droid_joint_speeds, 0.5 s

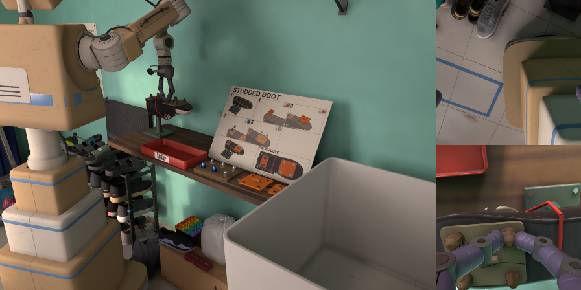R joints 123 27 -128 93 -66 27 95, 436 -275 941, 0 0 -100, 54 84 0, 8, tips 0 -12 145, 0 13 146. L joints 2 16 -35 120 34 -115 94, 272 218 727, 0 0 -100, 0 -100 0, 126, tips 0 75 146, 0 -74 147. Torso joints 460. Base. Camera -911 -860 1269, 91 24 -35, 25 -97 0

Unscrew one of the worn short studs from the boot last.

[0.00, 0.00, 0.00, -0.01, -0.01, 0.01, -2.19, 1.00, 0.000, 0.000, 0.000, 0.000, 0.000, 0.000, 0.00, 0.00, 0.00, 0.00, 0.00, 0.00, 0.00, 0.00, 0.000, 0.000, 0.000, 0.000, 0.000, 0.000, -0.001, 0.000, 0.000, 0.000]
